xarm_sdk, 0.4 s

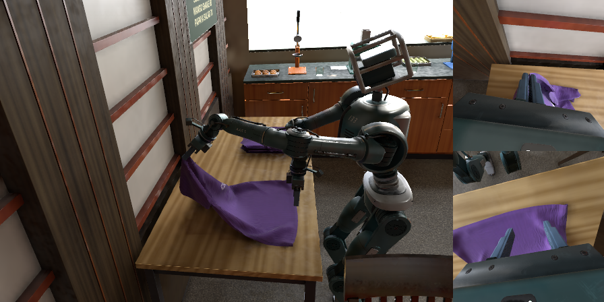R 334 162 935, 4 6 -100, -2 100 6, 60. L 766 211 1155, 70 -3 -71, -13 -99 -9, 4. Base. Camera 355 1395 1811, 18 -87 -46, -98 -17 -7
right.set_servo_cartesian([333.7, 161.9, 935.1, 176.3, 2.6, -179.3])
right.set_gripper_position(467)
left.set_servo_cartesian([766.0, 210.7, 1155.4, -172.9, -43.9, -12.5])
left.set_gripper_position(29)
base.move(0.0, 0.0, 0.0)

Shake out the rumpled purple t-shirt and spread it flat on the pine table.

right.set_servo_cartesian([333.5, 161.7, 935.1, 176.2, 2.7, -179.3])
left.set_servo_cartesian([767.2, 211.1, 1157.1, -172.8, -44.3, -12.4])
left.set_gripper_position(0)
